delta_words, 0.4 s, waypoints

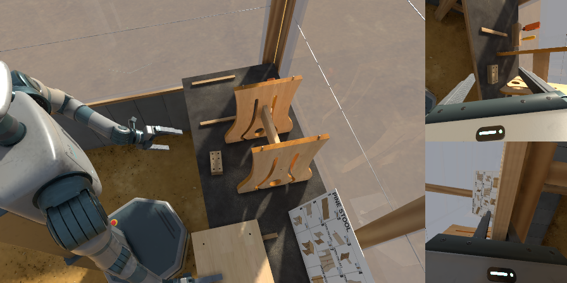R -30 1371 70, 98 -1 19, 1 100 0, 32. L -247 1187 662, 76 62 23, 59 -79 17, 128. Base. Camera 2099, -4 88 48, 100 5 0

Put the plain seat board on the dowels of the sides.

R right 14 away 2 ccw 1 L right 0 tipaway 0 open 1 B500500500
